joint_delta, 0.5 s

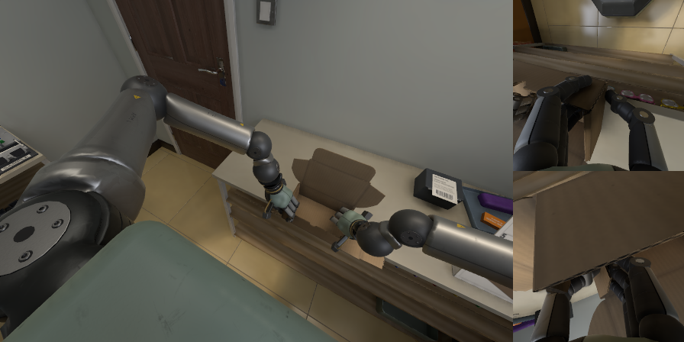R joints 79 37 -108 118 -49 -51 78, 525 -85 829, 58 16 -80, 13 95 28, 0, tips 0 -6 141, 23 10 147, 0 7 147, -23 5 147. L joints 89 45 -114 117 -48 -9 66, 450 108 827, 9 -34 -94, 3 94 -34, 12, tips 0 19 147, 23 -19 146, 0 -11 145, -23 -12 144. Torso joints 726. Base. Head 30 50. Camera 118 38 1448, 56 32 -77, 50 -87 0

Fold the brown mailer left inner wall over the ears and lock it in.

R495495494489503505492500t500523487i500481492m500480490r500483491 L501503500499498502499488t500494497i500495501m500518492r500520489 B500500500
